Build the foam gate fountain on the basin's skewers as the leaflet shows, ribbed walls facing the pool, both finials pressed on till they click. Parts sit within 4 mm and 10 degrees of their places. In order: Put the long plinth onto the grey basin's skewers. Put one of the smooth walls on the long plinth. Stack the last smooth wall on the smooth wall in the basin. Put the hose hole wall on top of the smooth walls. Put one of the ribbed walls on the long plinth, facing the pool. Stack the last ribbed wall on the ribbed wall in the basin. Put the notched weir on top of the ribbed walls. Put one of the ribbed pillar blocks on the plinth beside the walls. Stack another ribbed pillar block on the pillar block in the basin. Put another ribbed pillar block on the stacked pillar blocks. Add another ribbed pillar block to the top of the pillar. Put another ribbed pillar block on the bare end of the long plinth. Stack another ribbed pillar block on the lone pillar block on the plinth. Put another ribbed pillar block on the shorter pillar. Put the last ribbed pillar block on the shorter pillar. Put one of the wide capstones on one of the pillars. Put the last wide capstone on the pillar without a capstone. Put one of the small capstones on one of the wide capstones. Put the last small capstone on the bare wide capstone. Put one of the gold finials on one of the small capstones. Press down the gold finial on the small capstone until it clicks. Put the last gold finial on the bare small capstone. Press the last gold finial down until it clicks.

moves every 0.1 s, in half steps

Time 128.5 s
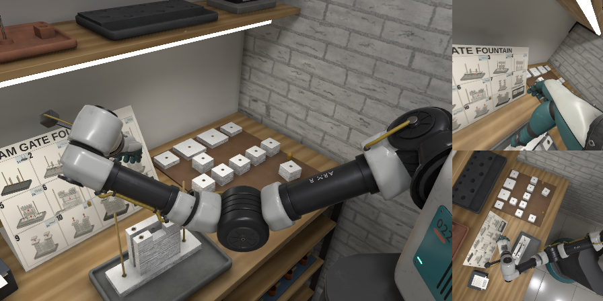C534 R443629415485599508517495598094t515489623i521597625m504598625r488598621l472593608e515620371

R551538598501470476500t500510502i500493500m500488500r500489500
R549540599499470477500t500508501i500494500m500495500r500495500
R549538599499470477500t500506500i500496500m500497500r500497500
R549540599499470477500t500505500
R551540596501470476500t500505500
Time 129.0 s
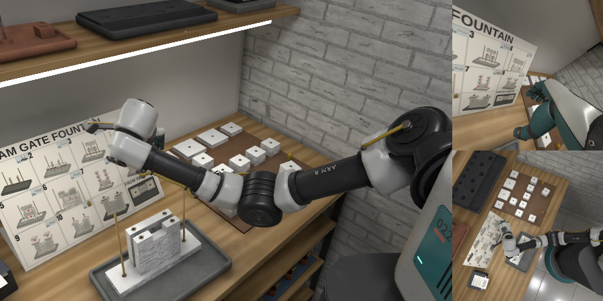C534 R456640441505600506488494599072t515501624i521588625m504589625r488589621l472589609e526627393

R551540596502470478500t500501500i500499500
R551540596502470478500t500506500i500497500m500498500
R551544596502470478500t500503500i500500501m500499500
R552546595504468477500t500505500i500498500m500499500
R553550591508468477500t500501500i500501500m500501500
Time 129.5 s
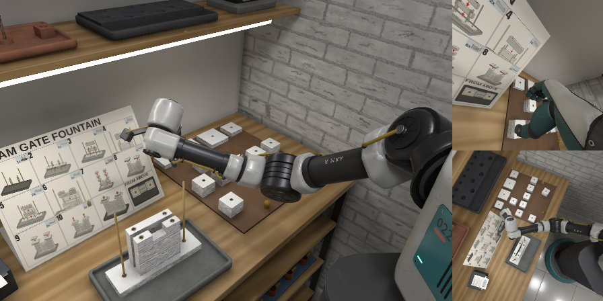C534 R469652467523596513461497592065t515507624i521586625m504587625r488589621l472589609e541627412

R551552587510470477500t500499500
R551558585512470476500t500499500
R550556584513470478500
R554558582515470477500
R550554577514472480500
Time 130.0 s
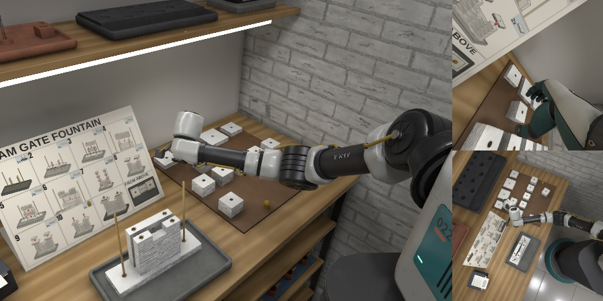C534 R480666488536589529439499579067t515506624i521588625m504588625r488589621l472589609e552626421

R542546563513476484500
R533532547510482487500
R520516522506488493500
hold
R501496497
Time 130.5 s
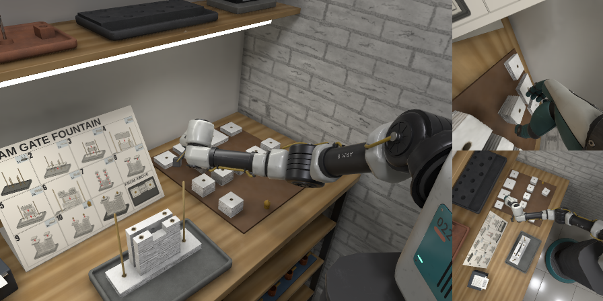C534 R487674499539583540428500570067t515506624i521588625m504588625r488589621l472589609e556626424

hold
hold
hold
R499512498
R499526498
R499536498
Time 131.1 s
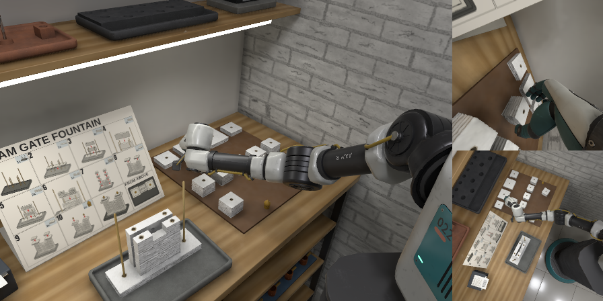C534 R487678499539583540429500570067t515506624i521588625m504588625r488589621l472589609e554627422

R499534498
R501530497
R503522497
R503510497
hold
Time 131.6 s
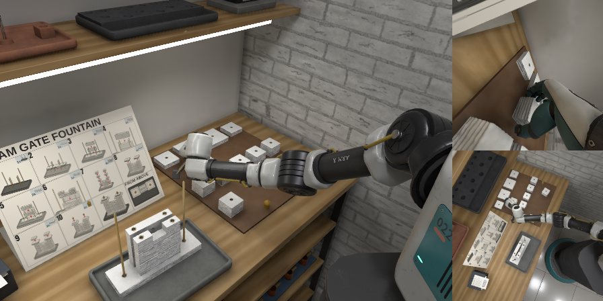C534 R487685500539583540428500570067t515506624i521588625m504588625r488589621l472589609e551628419

hold
Rt500506500i500494500m500494500r500494500l500496500
Rt500512500i500488500m500488500r500488500l500490500
Rt500512500i500488500m500488500r500488500
Rt500504500i500498500m500499500r500495500
Rt500512499i500497500m500501500r500499500
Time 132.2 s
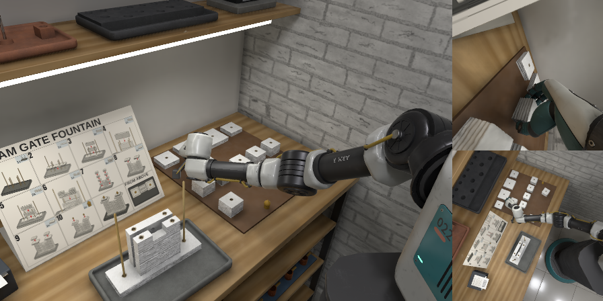C534 R486684499539583540428500570052t515512625i521579625m504579625r488578622l472579610e551628419

Rt501520497i500493499m500499499r500499500
Rt501520497i500491499m500496499
Rt501521496i500487498m500493499l500497500
R502494499t500520496
R502484499r500497499
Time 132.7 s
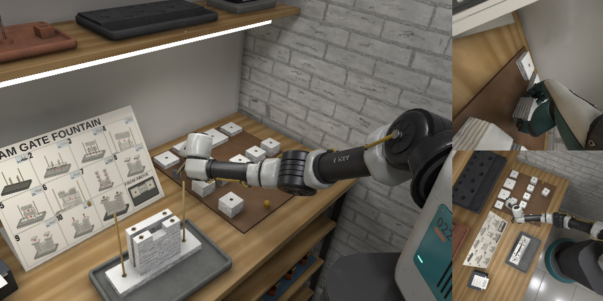C534 R486684500539583540428500570049t516516624i521579625m504580625r488580622l472577609e551628419

R501472497
R503458497
R503448497
R504442499
R503448497
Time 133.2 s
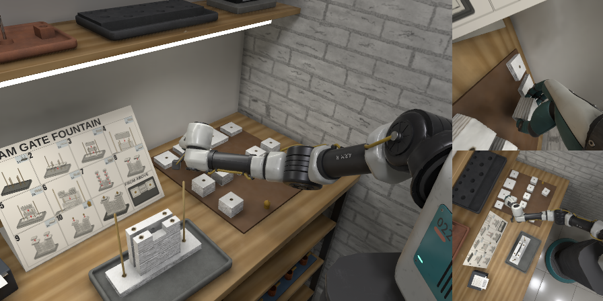C534 R487675500539583540428500570049t516516624i521579625m504580625r487579621l472576609e555626423

R501464497
hold
hold
hold
R491480471497502499500
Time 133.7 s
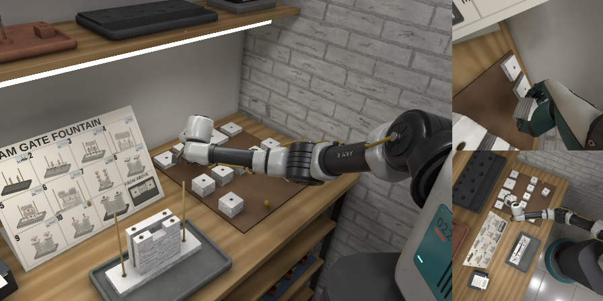C534 R486671500539583540428500570049t516516624i521579625m504580625r487579621l472576609e556625424

R478462444494502500500
R467446421492502501500
R464440409491502499500
R461438401491502499500t499520497
R463438401491502499500
